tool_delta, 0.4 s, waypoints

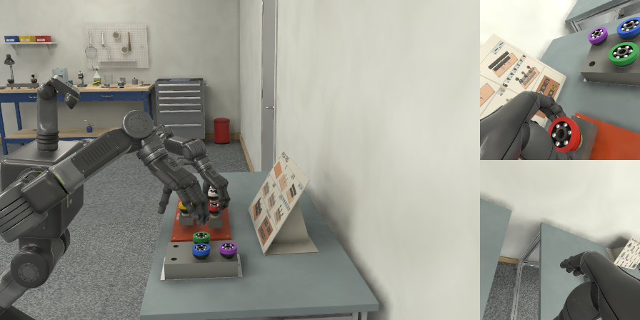R -135 386 952, 0 100 0, 92 0 -40, 96, tips 15 -12 123, 21 106 124, 4 106 125, -13 107 122, -28 104 102. L -97 588 1525, 1 100 -1, -82 1 58, 48, tips 15 -13 125, 24 -76 126, 7 -77 125, -10 -43 56, -22 -42 50. Base. Camera 706, 0 26 97, 100 1 0

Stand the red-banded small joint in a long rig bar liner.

R500500500500500500500 L500500503500500500506t500504500i500496500m500496500r500501500l500500500 B500500500
